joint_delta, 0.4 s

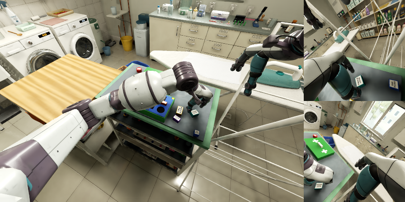R joints 73 61 -31 131 -121 97 -130, 606 -283 276, 0 0 -100, 100 0 0, 119, tips 21 -14 152, 30 130 154, 6 130 155. L joints 75 19 -63 111 47 -78 17, 598 -165 75, -1 1 -100, -53 85 2, 37, tips 21 -19 153, 21 -97 155, 9 -55 93. Torso joints 478. Camera 194 10 575, 64 9 -77, 14 -99 0

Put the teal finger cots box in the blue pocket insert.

R499501501500501499500500 L497499498494505513483501t500500500m500500500
